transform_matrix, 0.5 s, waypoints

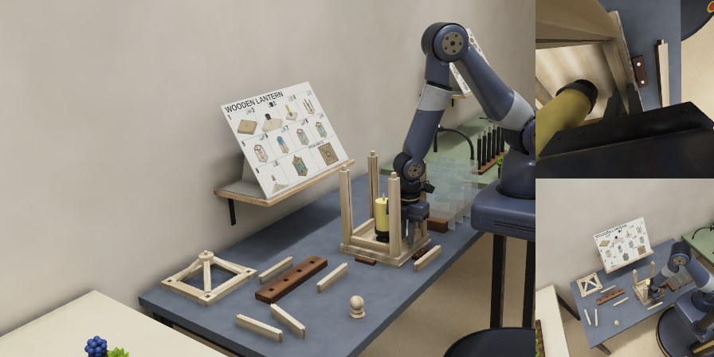R 303 258 771, 4 0 -100, -100 0 -4, 13. Base. Camera -384 1561 1462, 65 -70 -31, -75 -65 -9
matrix: 0.000 -0.999 0.044 0.303 -1.000 0.000 -0.002 0.258 0.002 -0.044 -0.999 0.771; gripper: 0.013
base: 0.000 0.000 0.000

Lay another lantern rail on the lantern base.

matrix: -0.001 -0.999 0.049 0.303 -1.000 0.001 -0.005 0.258 0.005 -0.049 -0.999 0.774; gripper: 0.026
